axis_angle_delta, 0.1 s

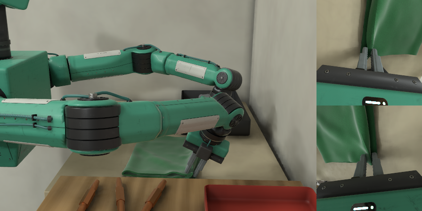R 626 -137 825, -36 25 -90, 91 -12 -40, 14. L 665 120 831, -41 -4 -91, -91 12 40, 10. Base. Camera 581 -1096 1290, -5 96 -28, 100 5 -1

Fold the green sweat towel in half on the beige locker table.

right position: 0.5 0.0 0.0; gripper: 2.4
left position: 0.5 -0.1 0.0; rotation: 0.01 0.53 0.85 0.1; gripper: 1.9
base: 0.0 0.0 0.0
